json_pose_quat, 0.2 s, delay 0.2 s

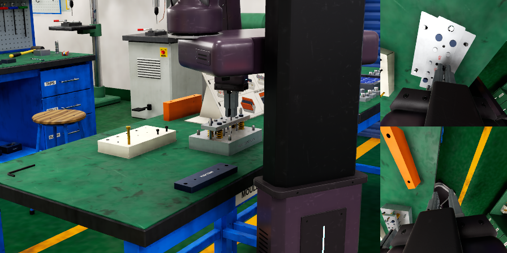R 329 -453 179, 1 0 -100, -63 -78 -1, 26. L 357 -62 107, 1 0 -100, -76 -65 0, 8. Base. Camera -1123 713 487, 89 -38 -25, -40 -92 -2
{"right": {"position": [0.329, -0.453, 0.179], "rotation": [0.002, -0.943, 0.334, -0.003], "gripper": 0.026}, "left": {"position": [0.357, -0.062, 0.107], "rotation": [0.001, -0.907, 0.420, -0.003], "gripper": 0.008}, "base": [0.000, 0.000, 0.000]}

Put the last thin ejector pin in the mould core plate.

{"left": {"position": [0.357, -0.062, 0.096], "rotation": [0.001, -0.907, 0.420, -0.004], "gripper": 0.000}}
